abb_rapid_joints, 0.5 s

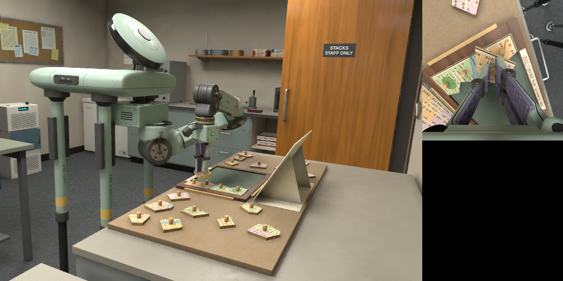R joints -52 107 52 131 52 104 28, 484 -95 88, 0 0 -100, -88 47 -1, 8. Torso joints 601. Base. Camera 950 -1096 403, -40 90 -20, 91 41 4
MoveAbsJ [-52.5,107.2,52.5,131.4,51.6,103.6,28.4], vmax, fine, tool0;
g_MoveTo 8.0;
Set_torso [600.9];
Set_base [0.0,0.0,0.0];

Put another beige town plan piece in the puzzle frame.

MoveAbsJ [-61.2,105.6,48.9,136.4,48.3,103.9,66.0], vmax, fine, tool0;
g_MoveTo 0.2;
